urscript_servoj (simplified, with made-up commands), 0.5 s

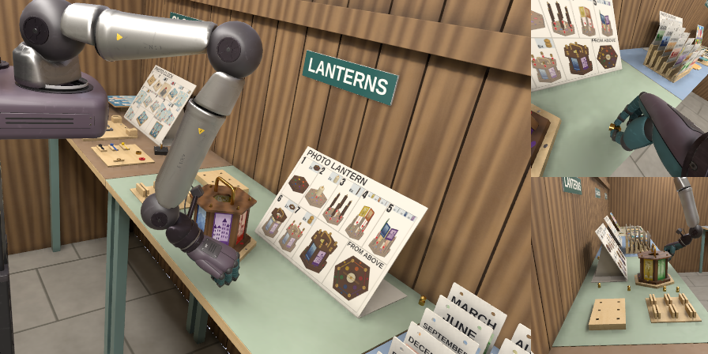R joints 39 86 -6 111 -21 -65 36, 391 -205 49, 36 26 -90, 66 -75 5, 2, tips 15 33 124, 16 56 126, 7 44 70, -10 40 63, -19 36 59. Torso joints 976. Base. Camera -32 -948 646, 51 78 -37, 86 -49 16
servoj([0.6877, 1.5041, -0.1022, 1.9340, -0.3637, -1.1330, 0.6370])
rq_move(251)
set_thumb([0.015, 0.033, 0.124])
set_index([0.016, 0.056, 0.126])
set_middle([0.007, 0.044, 0.070])
set_ring([-0.010, 0.040, 0.063])
set_little([-0.019, 0.036, 0.059])
set_torso([0.976])
set_base([0.000, 0.000, 0.0000])

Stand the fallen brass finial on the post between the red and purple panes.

servoj([0.6638, 1.4898, -0.1185, 1.9449, -0.3558, -1.1206, 0.6433])
rq_move(255)
set_thumb([0.016, 0.042, 0.121])
set_index([0.018, 0.047, 0.122])
set_ring([-0.010, 0.040, 0.062])
set_little([-0.018, 0.036, 0.059])
